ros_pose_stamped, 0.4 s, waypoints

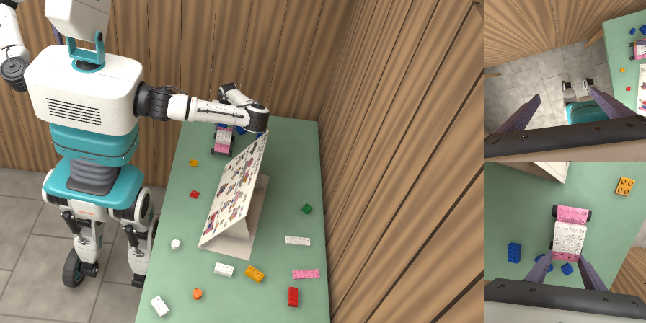R 418 -402 808, 22 2 -98, -9 100 0, 63. L 271 139 1194, 0 0 -100, 0 -100 0, 128. Base. Camera -1019 -597 2182, 68 5 -74, 18 -98 11
right_pose: {position: {x: 0.4177, y: -0.4020, z: 0.8075}, orientation: {x: -0.044, y: 0.993, z: 0.004, w: 0.109}}
right_gripper: {position: 0.0626}
left_pose: {position: {x: 0.2710, y: 0.1389, z: 1.1944}, orientation: {x: 1.000, y: 0.001, z: 0.001, w: 0.002}}
left_gripper: {position: 0.1280}
base: {forward: 0.0000, left: 0.0000, turn_left: 0.000}

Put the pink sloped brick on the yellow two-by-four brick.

right_pose: {position: {x: 0.4150, y: -0.4023, z: 0.8056}, orientation: {x: -0.044, y: 0.994, z: 0.005, w: 0.102}}
right_gripper: {position: 0.0526}
left_pose: {position: {x: 0.2722, y: 0.1377, z: 1.1951}, orientation: {x: 1.000, y: 0.000, z: 0.000, w: 0.001}}
